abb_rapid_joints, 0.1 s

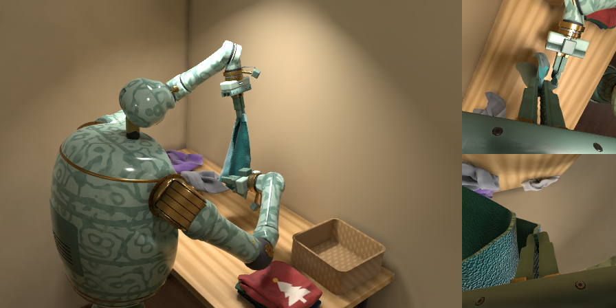R joints 51 15 -41 87 126 -81 -36, 477 61 219, -18 95 -26, -98 -19 0, 3. L joints 109 15 -56 67 152 -147 -142, 542 77 450, 7 -28 -96, -98 -20 -1, 6. Torso joints 319. Base. Camera -548 -1109 1041, 60 68 -42, 76 -64 6
T_ROB_R: MoveAbsJ [50.8,15.2,-40.6,87.5,125.7,-81.2,-36.1], vmax, fine, tool0;
T_ROB_R: g_MoveTo 3.2;
T_ROB_L: MoveAbsJ [108.8,15.4,-55.7,67.1,152.0,-147.5,-141.8], vmax, fine, tool0;
T_ROB_L: g_MoveTo 5.6;
Set_torso [319.2];
Set_base [0.0,0.0,0.0];

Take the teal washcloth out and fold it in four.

T_ROB_R: g_MoveTo 0.4;
T_ROB_L: g_MoveTo 7.1;
